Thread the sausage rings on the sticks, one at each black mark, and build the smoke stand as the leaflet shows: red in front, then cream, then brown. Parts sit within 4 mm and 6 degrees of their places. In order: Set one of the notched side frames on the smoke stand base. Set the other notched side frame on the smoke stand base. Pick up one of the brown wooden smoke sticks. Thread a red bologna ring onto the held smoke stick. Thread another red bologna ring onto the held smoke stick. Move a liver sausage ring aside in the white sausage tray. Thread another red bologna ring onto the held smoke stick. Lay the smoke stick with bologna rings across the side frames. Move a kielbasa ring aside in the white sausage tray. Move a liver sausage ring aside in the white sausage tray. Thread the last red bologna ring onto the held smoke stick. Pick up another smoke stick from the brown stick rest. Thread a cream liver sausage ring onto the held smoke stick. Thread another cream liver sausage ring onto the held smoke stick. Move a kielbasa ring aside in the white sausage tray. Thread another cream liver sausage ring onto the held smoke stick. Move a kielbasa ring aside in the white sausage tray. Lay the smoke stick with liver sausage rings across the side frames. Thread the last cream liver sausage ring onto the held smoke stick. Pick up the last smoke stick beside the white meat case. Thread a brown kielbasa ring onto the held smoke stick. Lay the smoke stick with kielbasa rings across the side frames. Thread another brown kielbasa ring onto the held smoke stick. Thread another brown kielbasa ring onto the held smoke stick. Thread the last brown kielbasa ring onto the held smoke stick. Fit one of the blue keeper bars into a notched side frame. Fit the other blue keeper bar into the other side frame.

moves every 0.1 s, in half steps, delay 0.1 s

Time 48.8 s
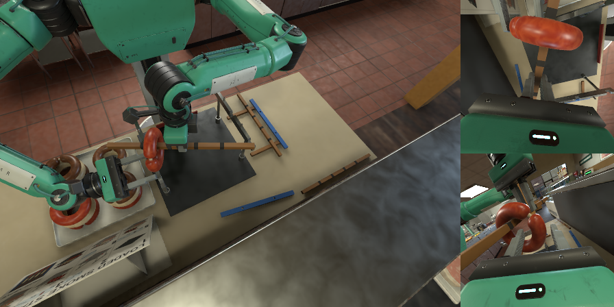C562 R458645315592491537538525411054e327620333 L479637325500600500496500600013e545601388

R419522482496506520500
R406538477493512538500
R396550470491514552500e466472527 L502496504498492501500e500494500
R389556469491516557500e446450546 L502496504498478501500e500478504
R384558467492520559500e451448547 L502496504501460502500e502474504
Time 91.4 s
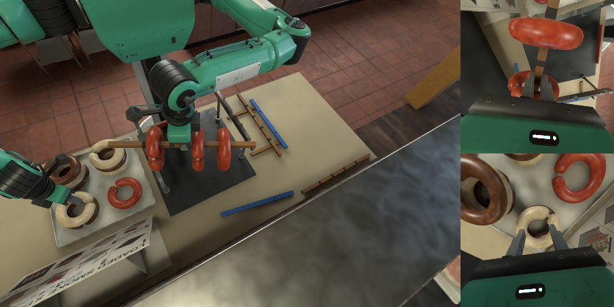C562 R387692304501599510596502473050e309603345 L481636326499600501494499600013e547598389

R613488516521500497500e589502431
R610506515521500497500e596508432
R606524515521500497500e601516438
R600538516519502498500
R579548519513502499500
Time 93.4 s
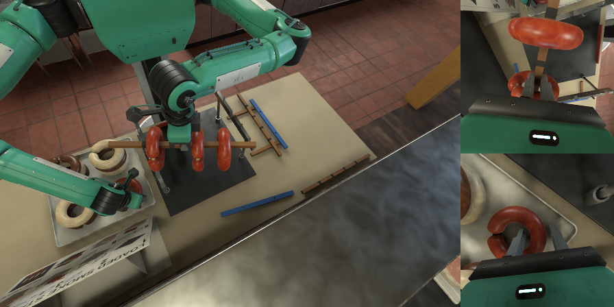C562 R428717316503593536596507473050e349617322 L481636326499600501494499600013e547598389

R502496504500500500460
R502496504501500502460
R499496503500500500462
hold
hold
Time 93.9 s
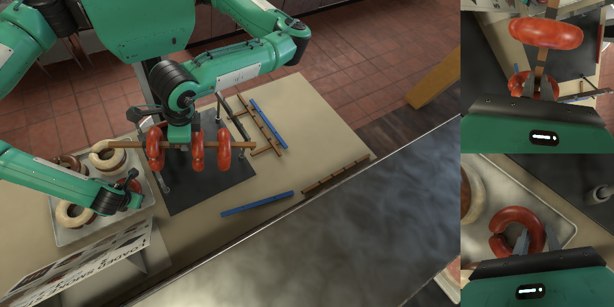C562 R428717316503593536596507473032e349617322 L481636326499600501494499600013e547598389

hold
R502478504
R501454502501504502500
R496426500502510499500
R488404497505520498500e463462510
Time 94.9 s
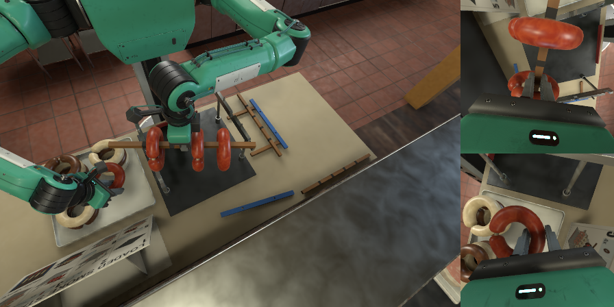C562 R421681312525588541578507438032e330604329 L481636326499600501494499600013e547598389

R470382483518554485500
R475384485518552481500
R480390485517550475500
R488404488513546466500
R496418491509542456500
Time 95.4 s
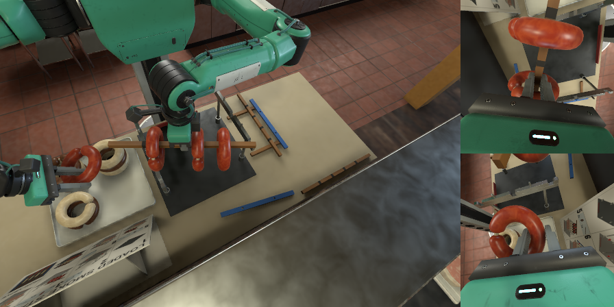C562 R414648306563571531537507407032e306601348 L481636326499600501494499600013e547598389

R500426496505538454500
R501430497503538453500
R506442499504534452500
R513454505508530450500
R522478514515520447500
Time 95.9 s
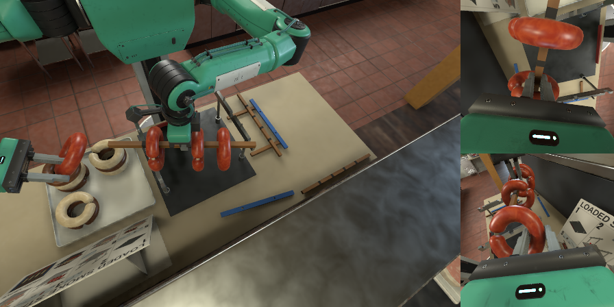C562 R416632305594533507506504400032e294604364 L481636326499600501494499600013e547598389

R530502522519510445500
R535518524521502444500
R536522525523500445500e530512451
R533522524521498451500
R528520522518498457500
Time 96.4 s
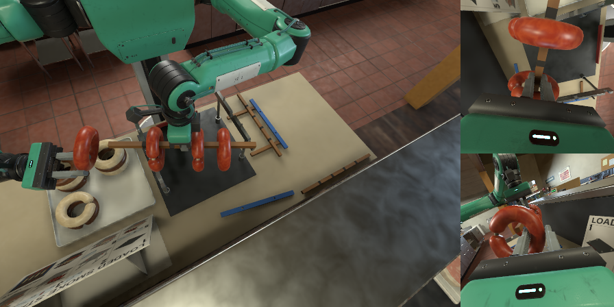C562 R424636310599487505507520402032e297606360 L481636326499600501494499600013e547598389

R520516519514498467500
R513508514510498478500
R506502508
R502498505501500497500
R502496504
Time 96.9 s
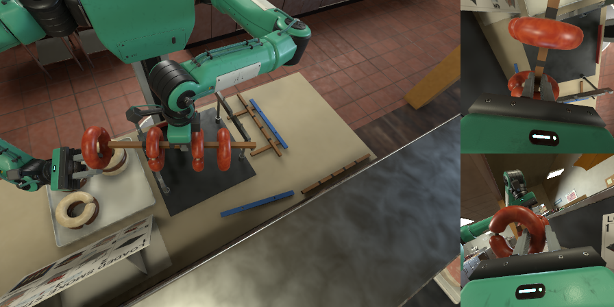C562 R427639313594466504514527405032e304611351 L481636326499600501494499600013e547598389

hold
R504496505
R520494506502502499500
R538492507
R563496508502502499500
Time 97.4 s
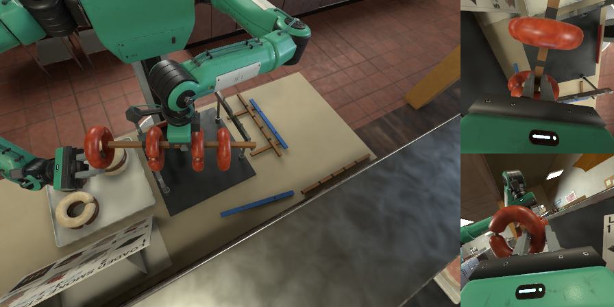C562 R430639313594465503513527405032e305612350 L481636326499600501494499600013e547598389

R579498510
R581500509
R572502509
R558504506
R545506506
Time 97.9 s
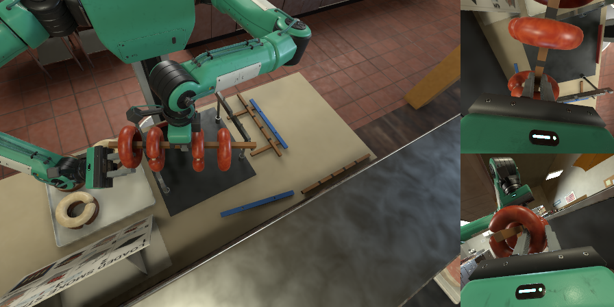C562 R451640315594465502513528405032e318619339 L481636326499600501494499600013e547598389

R536506508e533508476
R534504507e532510479
R533500505e529512482
R533500505
R534498507
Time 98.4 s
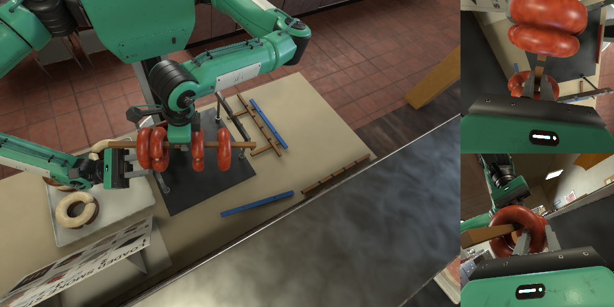C562 R460642315594465502513528405032e324621335 L481636326499600501494499600013e547598389

R531496506
R529496506
R527498505
R516498506
R503496503
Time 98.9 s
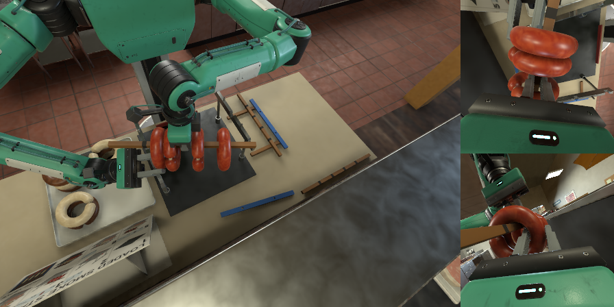C562 R467642316594465502513528405032e331625332 L481636326499600501494499600013e547598389

R488496503
R477496502
R468496502
R466496502
R472498502
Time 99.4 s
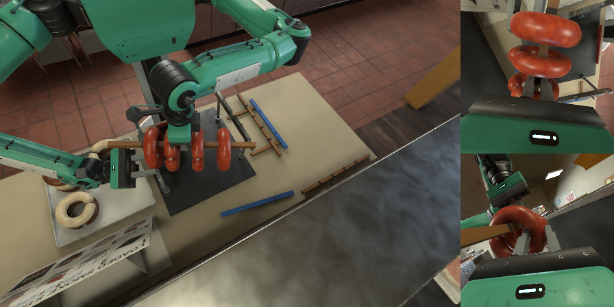C562 R462642316594465502512528405032e327623333 L481636326499600501494499600013e547598389

R479498503
hold
R497498503
hold
hold
R502496504498500501522
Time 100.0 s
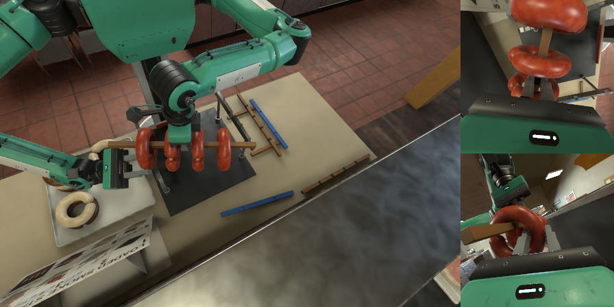C562 R458642315594465502512528405032e324622336 L481636326499600501494499600013e547598389

hold
hold
hold
R497500503
R480504505
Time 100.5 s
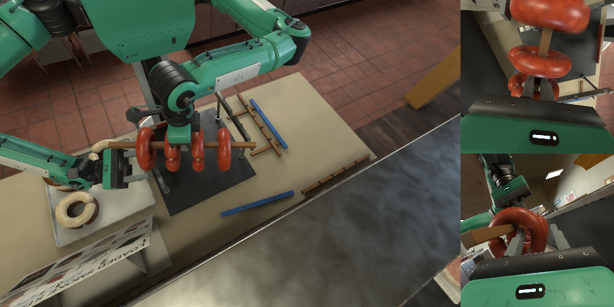C562 R458642315594465502512527405054e324622335 L481636326500600501494499600013e547598389

R460508505500500500496
R443512506498498505500e465474520
R434516510494496516500
R439520521488490532500
R445526529485484544500 L501492506
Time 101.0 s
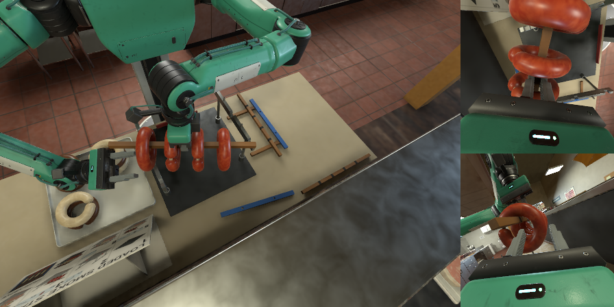C562 R445646316596473505512526404050e312614343 L481636326500600501494499600013e547598389

R447530533483482554500 L500492515500498500500
R442532533480482557500 L496494526500496500500
R441534534480482557500 L493494538500494500500
R438538533480482557500 L488496552500492500500
R436542534481484559500 L485492564500488500500
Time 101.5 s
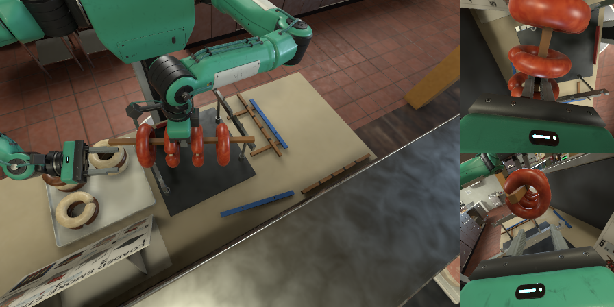C562 R428655324594525522518516403050e300603356 L479637332500600501490499599013e550599391

R434548534481484559500e488494517 L482492576500486500500e519498513
R432554533481482559500e487500519 L481496588500486500500e520498515
R430560534479484560500e496504506 L480500595502484499500e517502514
R430566534479486560500 L479502598502484499500e511502510
R432570533481486559500 L476500597501484497500e510496508
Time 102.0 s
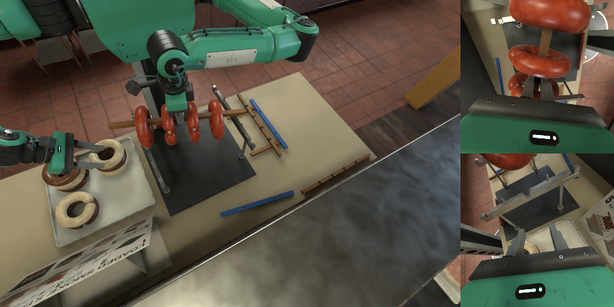C562 R412669332568569525525510404050e296603362 L475637351500600500477500597013e555599395

R444574532484488551500e513498481 L477500599501482497500
R461572529487490539500e521494468 L477500599502482499500
R481558522492492526500 L478500596502484499500
R498544514 L480506595502484499500
R503522507498500505500 L481516583502486499500
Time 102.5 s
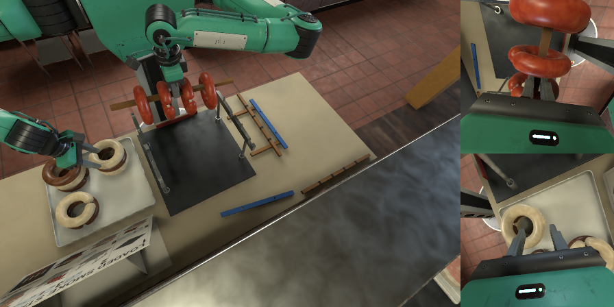C562 R399689339532593518531508405050e299603357 L467640379502600501460500591013e556598396

L483528569502490499500
L488540550502492499500
L493550532
L499556516500498500500
L499556507
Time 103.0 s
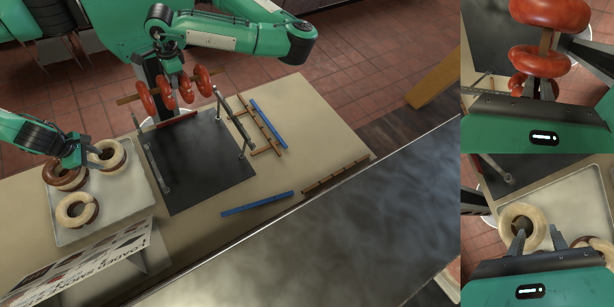C562 R399691340531594518530508405050e300603356 L464650392502600501452500588013e555603395

L500550504
L500540504
L502526504
L502514504
L501504502
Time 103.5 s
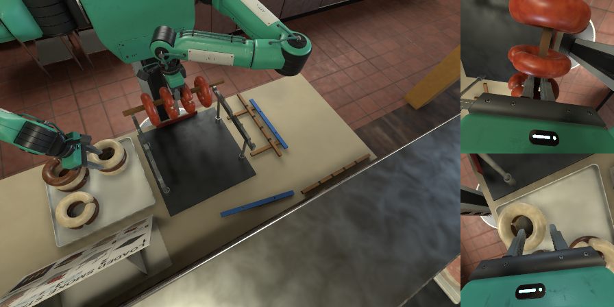C562 R399690339531594518530508405050e300603356 L464664392502600501452500588013e555612395

hold
hold
hold
L501494502
L500498500
L500502500
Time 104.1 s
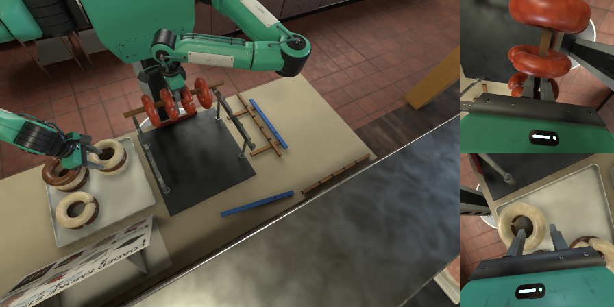C562 R399690339531594518530508405050e300603356 L464666392503600501452500588013e555613395

L500504500
L500504500
L500504500
L499504503
L499504503
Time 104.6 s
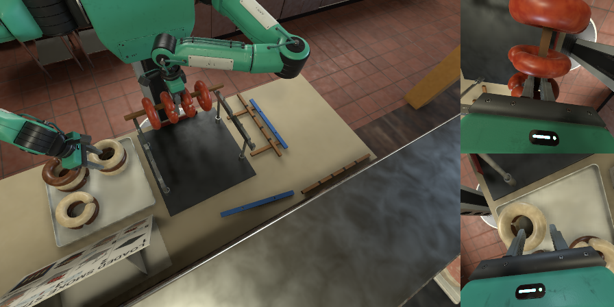C562 R399690339531594518530508405050e300603356 L464669391503600501452500588013e555615396

L501504502
L502504504
L502504504
L501504502
L501504502
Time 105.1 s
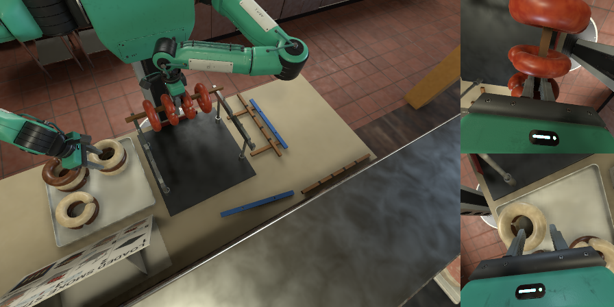C562 R399690339531594518530508405050e300603356 L464672391503600501452500588013e555617396

L499502503
hold
hold
L501492502500500500500
hold
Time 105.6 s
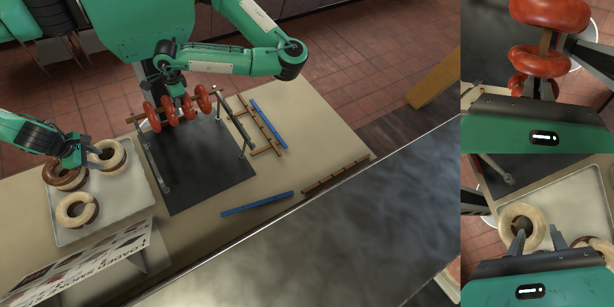C562 R399691339531594518530508405050e300603356 L463673391502600501452500588013e555618396

hold
hold
L500500504500500500513
hold
L502498504
L502484504
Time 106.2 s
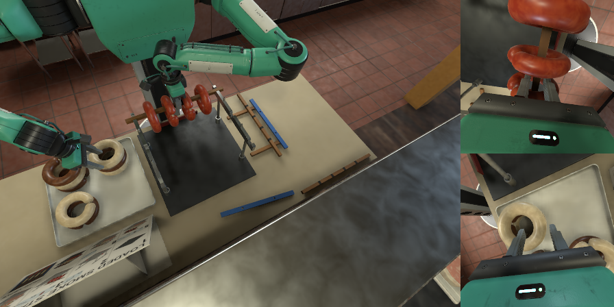C562 R399690339531594518530508405050e300603356 L463673391502600501452500588026e554618396

L502466504
L503446503
L509434505500496500505
L535444508500482500500
L568464513500466500500
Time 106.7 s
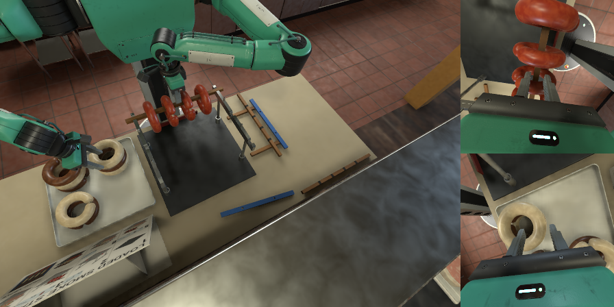C562 R399691339531594518530508405050e300603356 L464662391502600501451500587031e555611396

L596484518500452500500
L612494519498442501500
L617498521498440501500
L617500521500438500500
R499498503 L617502519500438500500
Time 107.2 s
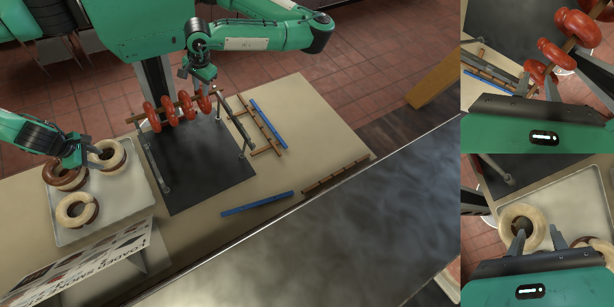C562 R399690340531594518530508405050e300603356 L493658396501600501414500552031e582609430

L618506518499438498500
L619518520499438498500e539494647
L617530519500440500500
L609546518500444500500
L600562516499448498500
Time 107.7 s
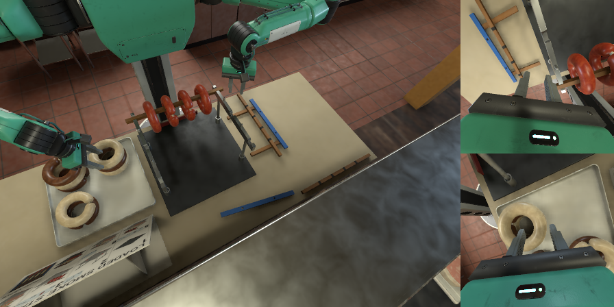C562 R399690340531594518530508405050e300603356 L522662401500600501400500501031e591608462

L583582513497456499500
L566598509498466501500
L552606507500474500500
L543606507499478498500
L531598506497482499500e496518502
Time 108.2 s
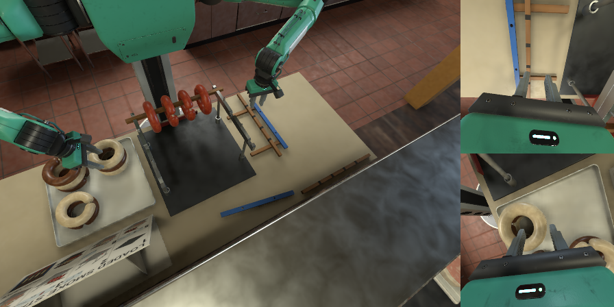C562 R399690340531594518530508405050e300603356 L544686404500600501407500464031e590614483

L520584506498488501500e498516495
L512566503500494500500
L505548502
L500526500
hold
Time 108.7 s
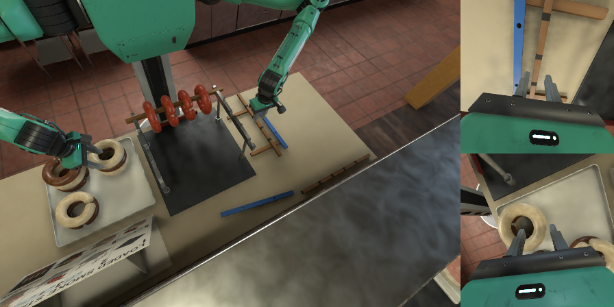C562 R399690340530594518530508405050e300603356 L550707405500600501411500454031e590619482

hold
hold
hold
L500498500500498500500
hold
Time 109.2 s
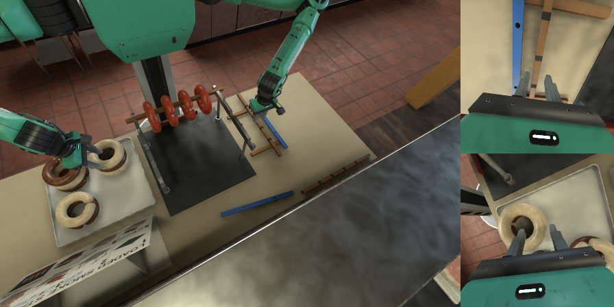C562 R399690340531594518530508405050e300603356 L550708405500600501411500454031e590620482

L498498501
hold
hold
L501516502
L503532503497500499500
L503536503
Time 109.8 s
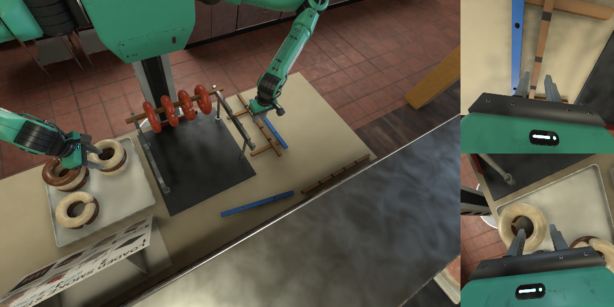C562 R399690340531594518530508405050e300603356 L550711405500600500411500454031e590620481

L501530502
L499516503
L499504503
hold
L501498502500500500469
hold
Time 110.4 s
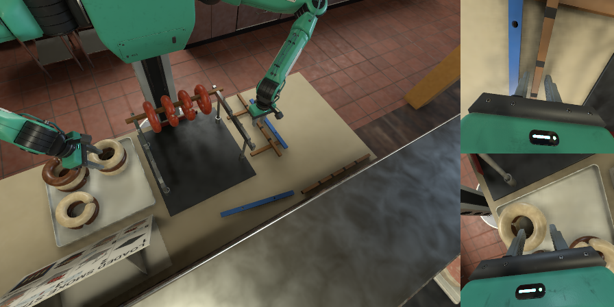C562 R399690340531594518530508405050e300603356 L550716405500600500411500454031e589623481

hold
L498498501
hold
hold
hold
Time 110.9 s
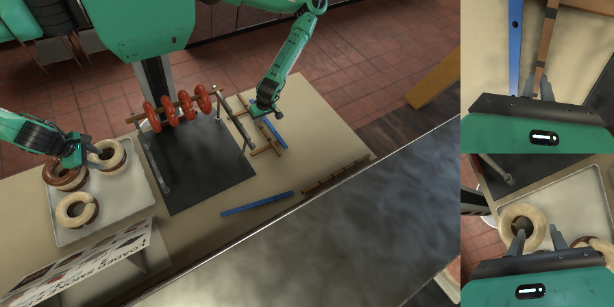C562 R399690340530594518530508405050e300603356 L550716405500600500411500454013e589623480

hold
L501480502
L498456501
L496430500500502500500
L494410496500506500500
L491394489502510499500
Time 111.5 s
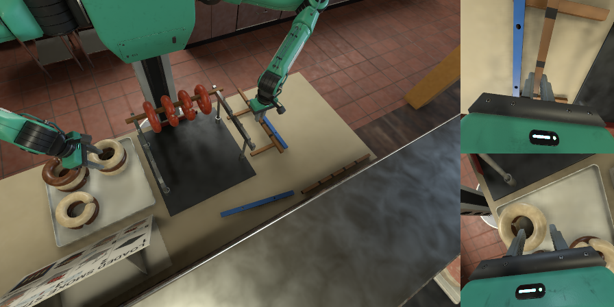C562 R399690340530594518530508405050e300603356 L550705405500600499411500455013e590620483

L484386483502512499500e507468490
L479384479500516500500e505466478
L475386474500520500500
L472388473500522500500
L471390469500524500500
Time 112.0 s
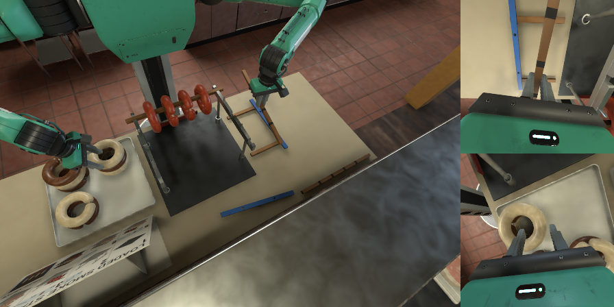C562 R399690340530594518530508405050e300603356 L545674399500600500405500468013e591611480

L461398458502530499500
L448410445502538499500e499472402
L439424433499546498500e490470386
L434436427499552498500e483476380
L429450422500558500500e473480378
